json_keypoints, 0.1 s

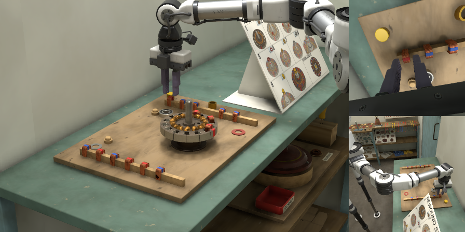R 809 -182 65, -1 0 -100, -100 1 1, 22. Base. Camera -21 1125 656, 49 -78 -40, -85 -53 0
{"arm": {"points": [809.9, -181.9, 185.3, 830.3, -182.1, 65.2, 788.2, -181.9, 65.4]}, "base": [0.0, 0.0, 0.000]}

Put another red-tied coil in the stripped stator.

{"arm": {"points": [809.8, -181.9, 181.3, 830.3, -182.2, 61.2, 788.2, -181.8, 61.4]}}
